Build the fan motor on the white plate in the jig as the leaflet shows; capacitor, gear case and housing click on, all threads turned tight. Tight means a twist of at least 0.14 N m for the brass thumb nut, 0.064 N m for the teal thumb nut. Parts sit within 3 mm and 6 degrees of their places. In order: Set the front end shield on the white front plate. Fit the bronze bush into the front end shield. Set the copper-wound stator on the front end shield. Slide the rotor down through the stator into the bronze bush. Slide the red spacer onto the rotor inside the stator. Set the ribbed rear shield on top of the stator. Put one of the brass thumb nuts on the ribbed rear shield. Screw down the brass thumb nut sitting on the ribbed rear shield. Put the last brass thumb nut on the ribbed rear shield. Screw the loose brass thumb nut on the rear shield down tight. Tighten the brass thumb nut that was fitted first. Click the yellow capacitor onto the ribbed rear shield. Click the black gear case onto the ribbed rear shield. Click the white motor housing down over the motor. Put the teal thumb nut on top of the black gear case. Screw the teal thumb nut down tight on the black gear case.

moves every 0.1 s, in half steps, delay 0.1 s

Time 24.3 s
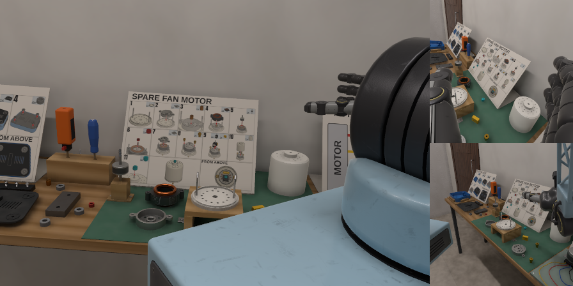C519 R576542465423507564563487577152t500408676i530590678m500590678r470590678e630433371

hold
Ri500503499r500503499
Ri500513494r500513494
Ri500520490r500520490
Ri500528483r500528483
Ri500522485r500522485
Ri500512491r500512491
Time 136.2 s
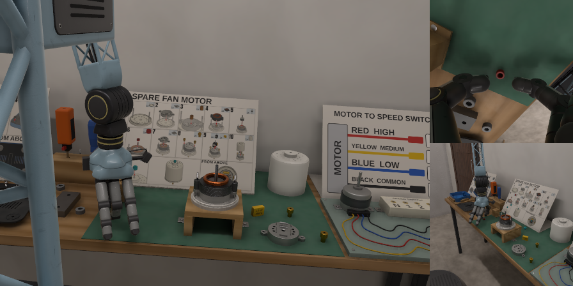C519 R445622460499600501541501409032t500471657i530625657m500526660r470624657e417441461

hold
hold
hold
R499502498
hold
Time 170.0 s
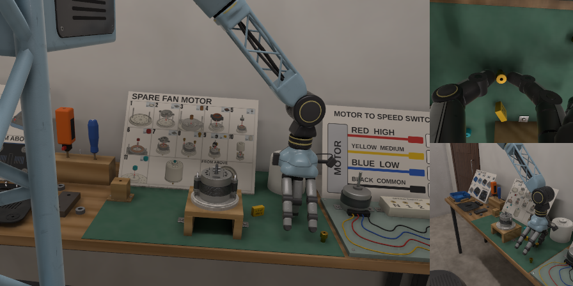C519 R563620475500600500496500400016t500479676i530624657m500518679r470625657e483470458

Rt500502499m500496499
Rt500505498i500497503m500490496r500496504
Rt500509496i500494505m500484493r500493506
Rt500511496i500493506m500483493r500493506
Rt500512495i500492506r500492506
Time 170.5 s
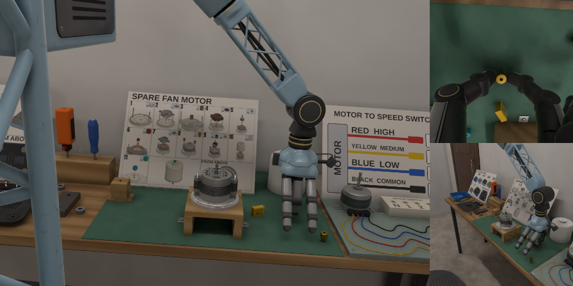C519 R563620475500600500496500400012t500480676i530620661m500516678r470619662e483470458

Rt500511496i500492506r500492506
Ri500492506r500492506
Ri500492505r500492505
Ri500492505r500492505
Ri500492505r500492505
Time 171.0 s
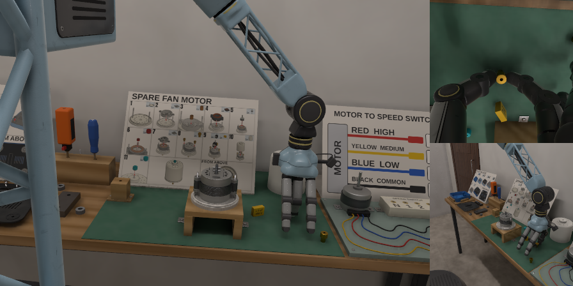C519 R563620475500600500496500400012t500481676i530608669m500516678r470607670e483470458

Ri500492505r500492504
Ri500492504
Ri500493503r500496502
R500494500i500495502r500495502
R497470500
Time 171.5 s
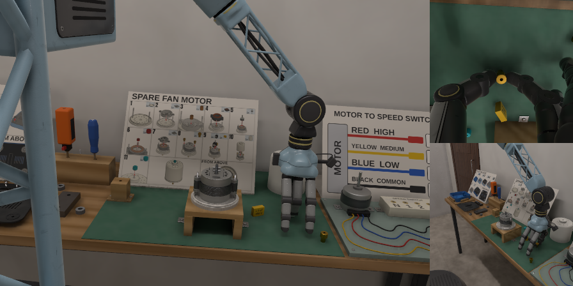C519 R563620475500600500496500400012t500481676i530597675m500516678r470598675e482470458

R492442499
R476416496
R460406491498500501500
R441406490498502501500
R428414485
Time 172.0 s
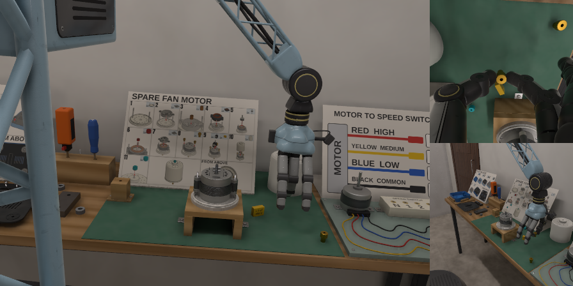C519 R555600474500600500496500400012t500481676i530596675m500516678r470595676e473450460

R418422482497502502500
R413430482496502501500
R408436482496502501500
R403442482496502501500
R400448481497502502500
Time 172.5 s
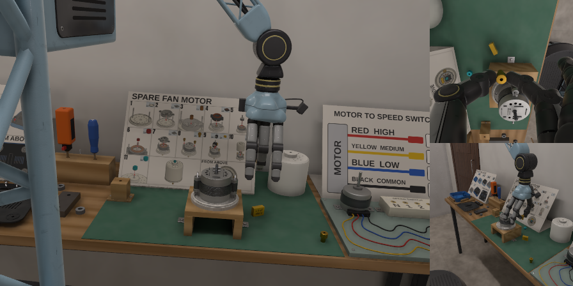C519 R532581469500600499494499400012t500481676i530596676m500516678r470595676e453429460

R399456480497502502500
R396462479
R393472479496502501500
R397490478
R410510481498502501500
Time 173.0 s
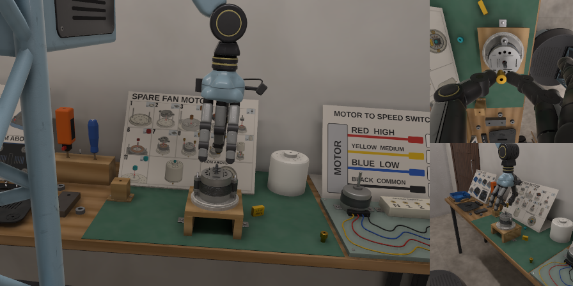C519 R508573464500600497492497400012t500481676i530596675m500516678r470595676e436416456

R446530489498502501500
R478540494
R497530500
hold
hold
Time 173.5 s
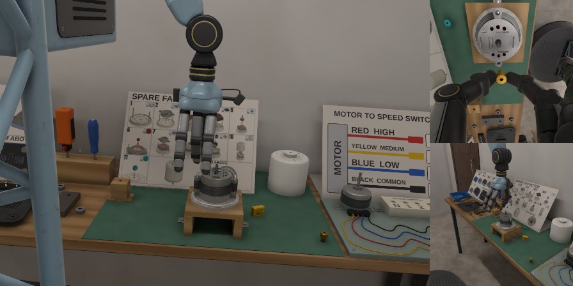C519 R498580462500600497491497400012t500481676i530596676m500516678r470595676e430418456

hold
R500502500
R501506502
R501508502498500501500
R501510502497500502500
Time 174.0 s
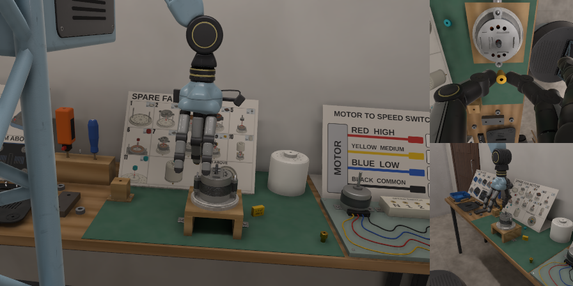C519 R498581462499600496491496400012t500481676i530596675m500516678r470595676e430419456

R502512503
R502512503498500501500
R502510503498500501500
R501510502
R500512500
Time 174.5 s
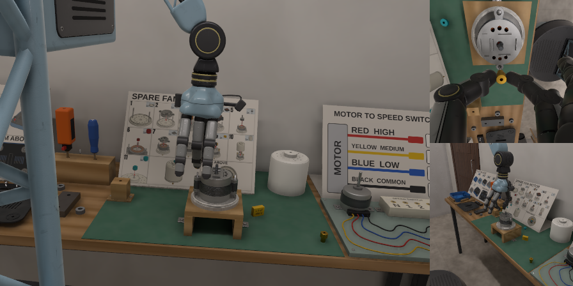C519 R498584463498600494491494401012t500481676i530596676m500516678r470595676e431422458

R500510500
R500508500
R500506500
R500506500
R500506500
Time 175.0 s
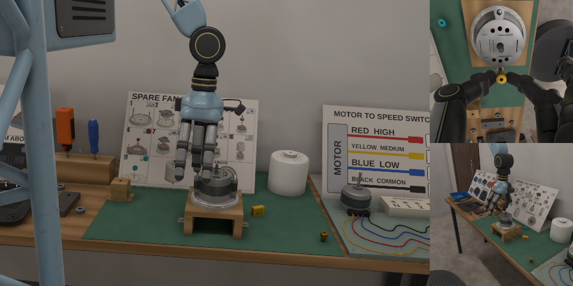C519 R498586463498600494491494401012t500481676i530596675m500516678r470595676e432424458

hold
R500504500
R500504500
R500506500
R500504500
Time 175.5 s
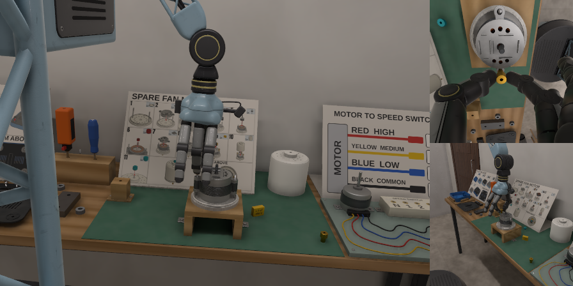C519 R498587463498600494491494401012t500481676i530596675m500516678r470595676e432425459

R500504500
R500504500
R500504500
R498504501
hold
R500500500
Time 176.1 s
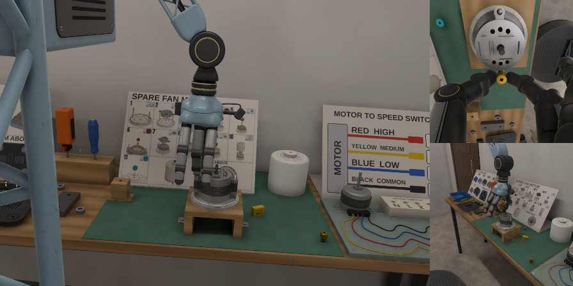C519 R498588462498600494491494401012t500481676i530596676m500517678r470595676e432426459

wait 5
Rt500509497i500499501m500486495
Rt500504499i500499500m500494498
Rt500499500i500500499m500500501
Ri500501500m500501500
Rt500499500i500501500
Rt500499500m500501499
Rt500498500m500502500
Rt500494500i500507497m500506500r500507497
Rt500493500i500516491m500507500r500518490
Ri500517490m500505500r500520488
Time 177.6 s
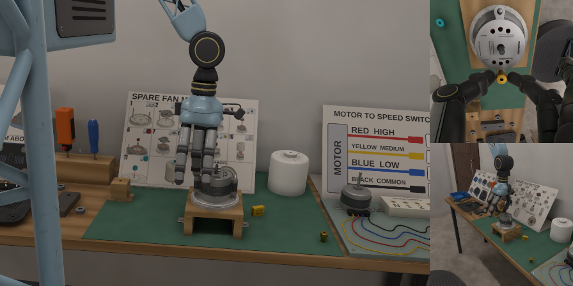C519 R498588463498600494491494401022t500476676i530600674m500522678r470598675e432426459

Rt500497500i500516489r500518488
Ri500514490r500513490
Ri500511492r500509493
Rr500506495
Ri500502498
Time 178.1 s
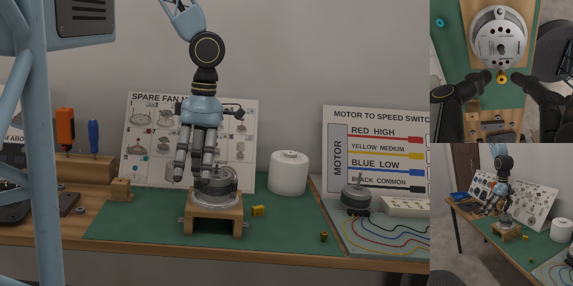C519 R498588463498600494491494401030t500472676i530623658m500525678r470622659e432426459

Ri500502498
hold
hold
R499476498506500498500t500504500m500497500
R499456498509494495500t500506500m500495500
R499462496509466498500m500495500
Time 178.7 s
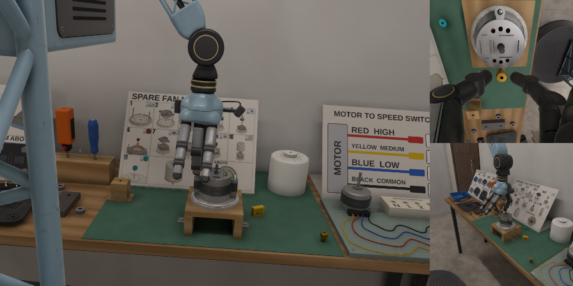C519 R498584463500600498493498400025t500475676i530622659m500523678r470624657e432420457

R500488497503436500500t500506500m500495500
R503500500500420500500t500506500m500495500
R501502502498414501500t500502500m500497500
R500498500500414503500t500510496i500501499m500484494r500497503e518490497
R500500500500414503500t500502500i500503498m500497500r500501500
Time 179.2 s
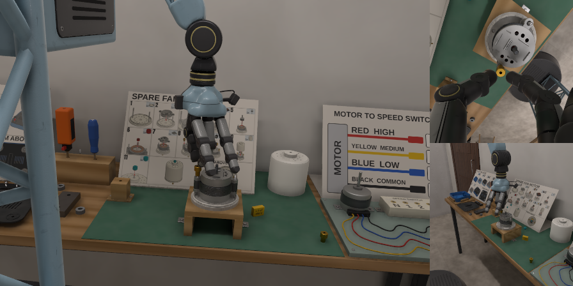C519 R498582462500600499559499419009t500482676i530622659m500515677r470624657e437415455

R500500500501428502500t500509497i500501499m500489496r500497502
R500500500500460500500t500498501i500503497m500505502r500501499
R500500500500488500500i500502498m500505502r500502498
hold
R500500500
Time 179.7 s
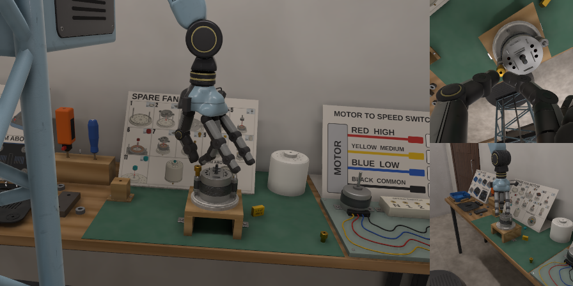C519 R498582463500600499582499443007t500484675i530625657m500514678r470622660e440414455

hold
hold
R500504500m500499500
R500514497t500503499i500498502m500494498r500502498
R500520497500508500500t500500501i500500501m500499500
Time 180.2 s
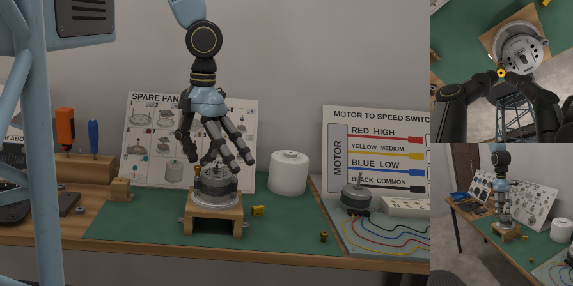C519 R499583462500600499582499443007t500484675i530625657m500513678r470622659e441414455

R500518497500530500500t500501500m500497499
R499510498500550500500t500503499i500497502m500495498r500501499
R499510498500558500500i500496504r500499501
R500508500500558500500i500496503r500498501
R500506500499558498500r500499501
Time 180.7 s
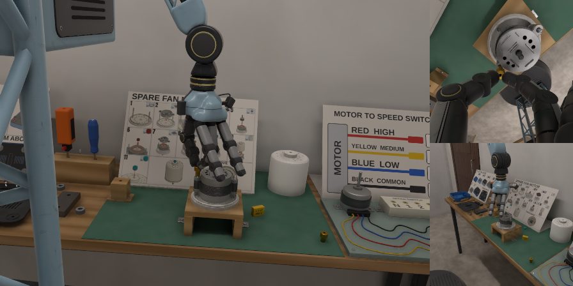C519 R499585462500600500553500415003t500485675i530619662m500511676r470619662e439417456

R500506500499558498500
R500506500499558498500i500496503r500497502
R500508500500558500500m500496499r500499500
R499508498502558499500
R499506498500558497500r500498501
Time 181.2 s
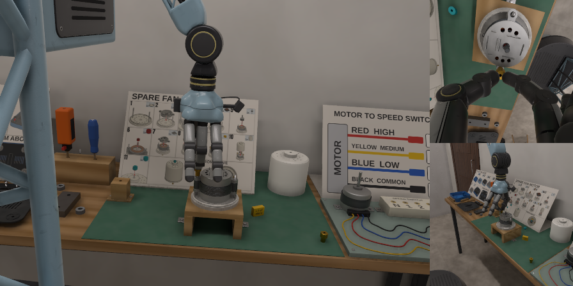C519 R498585462500600500503500400003t500485675i530615665m500511676r470617663e436419457

R500506500499558498500
R500506500500558500500
R500506500500558500500
R500506500499558498500
R500508500499558498500
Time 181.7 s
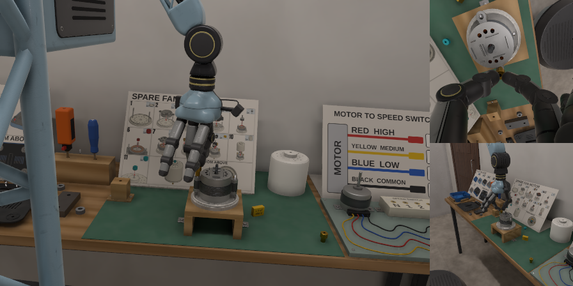C519 R498585462500600500452500412003t500485675i530615665m500511676r470615664e433420457

R500506500500558500500
R500506500500558500500
R500508500500558500500
R500506500499558498500
R502506499499558498500
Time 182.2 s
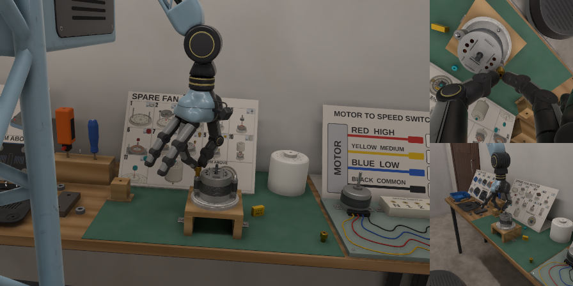C519 R498585462500600500417500444003t500485675i530615665m500511676r470615664e432421457

R502508499500558500500
R500506500500558500500
R500506500499558498500
R500508500499558498500
R500506500500558500500
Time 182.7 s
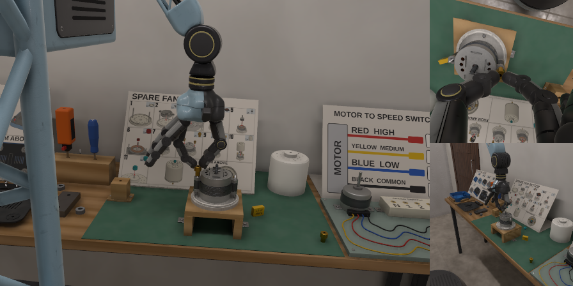C519 R498585462500600499400500499003t500485675i530615665m500511676r470615664e429423458

R502506499500558500500
R502508499500556500500
R500506500499556498500
R502506499499558498500
R502506499500558500500
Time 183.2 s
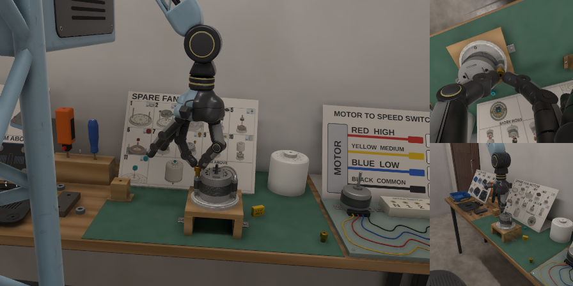C519 R498585463500600499413500549003t500485675i530615665m500511676r470615664e428424458

R502506499500558500500
R502508499499558498500
R502508499499558498500t500503499m500494498
R502506499500558500500t500502499m500495499r500499501
R502506499500558500500
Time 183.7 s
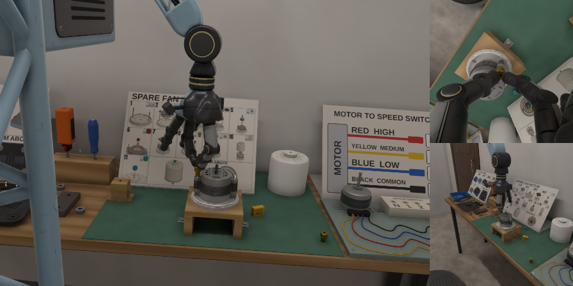C519 R498585463500600499449500586002t500485675i530615665m500511676r470615665e427425458

R502506499499558498500
R502508499500558497500
R502508499502558499500
R502506499500558500500r500501500
R502506499500558500500
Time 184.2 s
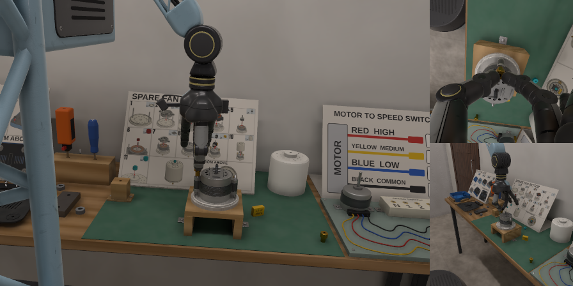C519 R498585463500600500500500600002t500485674i530615665m500511676r470615665e426425458

R502506499499558498500
R500506497499558498500r500503497
R500508497500558500500
R500508497500558500500
R500506497500558500500
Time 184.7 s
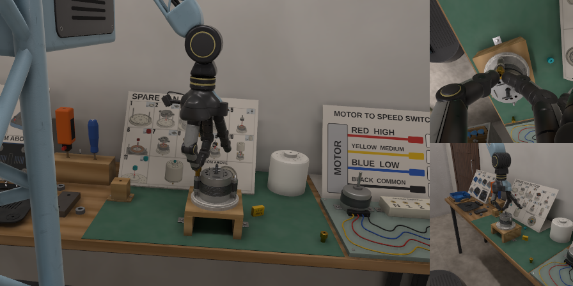C519 R499585463500600500550500586002t500485674i530615665m500511676r470614666e426426459

R500506497499558498500
R500508497499558498500
R499508498500550500500
R499506498500530500500
hold
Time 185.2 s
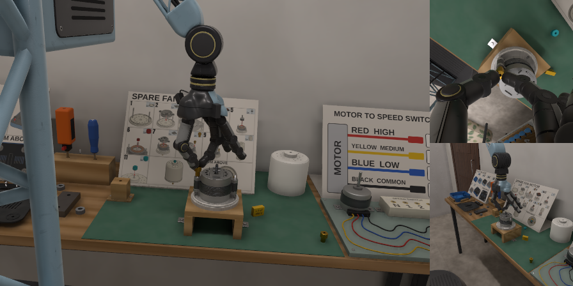C519 R499585463500600500583500556002t500485674i530615665m500510676r470613666e425427459

hold
R500496500r500503498
R502494499501494502500t500502500i500502499m500497499r500507495
R500496500501466502500t500499501i500506496m500501501r500508493
R499498498500434503500t500497502i500508493m500505502r500509492
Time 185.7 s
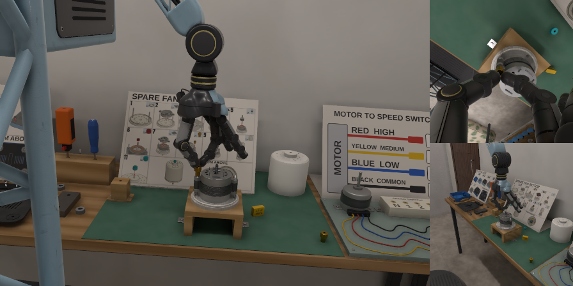C519 R499584463500600500577500564000t500486674i530618663m500509676r470617664e426426458

R497498500500418503500m500506502r500509492
R498500501500414500500t500497501i500505496r500508493e538472494
R500500500500414500500r500503497
R502498499501416502500t500499500r500505496
R497500500501416502500i500505496
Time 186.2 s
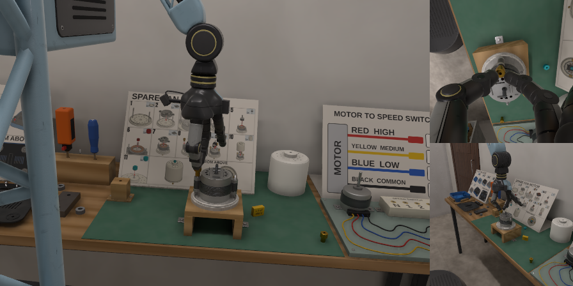C519 R499584463499600500510500599009t500483676i530622660m500515678r470620661e433420457

R498500501500416500500r500505496e519488495
R500500500500416500500i500502498r500503497
R500500500498416501500r500501499
R499500498500416500500
R497500500501414502500
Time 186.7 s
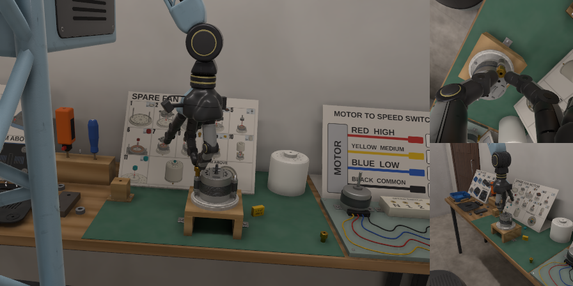C519 R498584463500600500437500578008t500483676i530625657m500515678r470625657e437417456

R499500498501414502500
R502500499500416500500
R499500498500416500500
R499500498500416500500
R500500497500416503500
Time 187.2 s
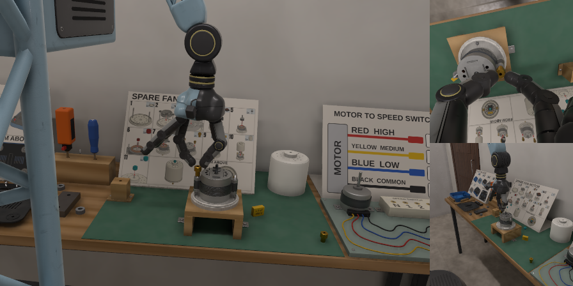C519 R498584462500600500401500510009t500483676i530625657m500515678r470625657e443414455

R502500499500416503500
R500500500501416502500
R500500500501414502500
R502500499500412500500
R502500499500410500500e543482487
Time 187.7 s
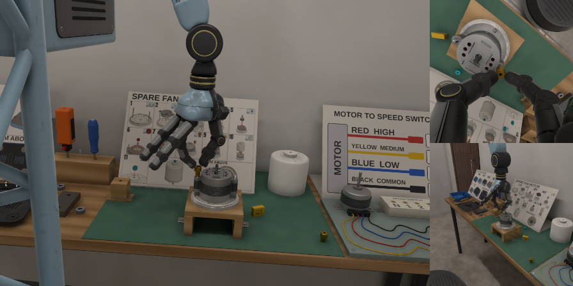C519 R498584462500600500423499436009t500483676i530625657m500515678r470625657e451410452

R499500498501408502500
R502500499501406502500
R502500499501402502500
R498500501501400502500
R500498500501408502500
